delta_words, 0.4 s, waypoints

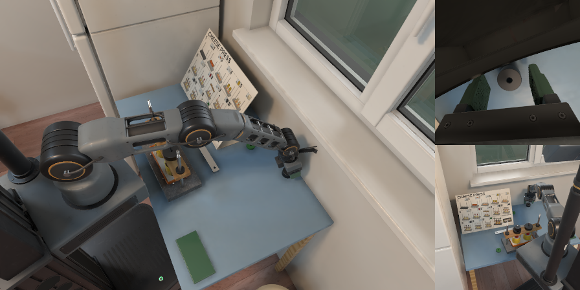R 305 917 568, 33 94 9, 24 0 -97, 62. Base. Camera 965, 2 81 59, 100 -3 0

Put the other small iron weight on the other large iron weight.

R down 27 tipaway 0 B500500500
